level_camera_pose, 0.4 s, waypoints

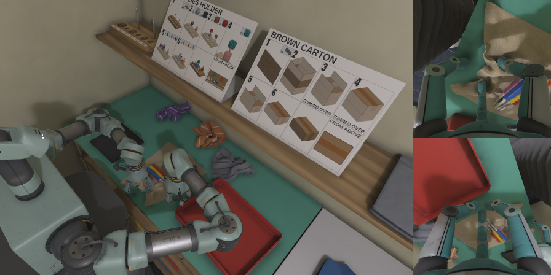R -57 944 574, 0 100 1, -95 0 30, 10, tips 0 -13 147, 11 7 147, -11 7 147. L -238 1027 677, 0 100 0, -32 0 95, 57, tips 0 40 146, 31 -17 145, -31 -17 145. Base. Camera 1043, 4 71 70, 100 -6 0
R486736393500600501405500530010t500500500i500500500m500500500 L440757419500600500468500595057t500500500i500500500m500500500 B500500500

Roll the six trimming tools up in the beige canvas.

Rt500500499m499500499 L441757420500600499468501595096t500516501i518490501m482489501 B499500500
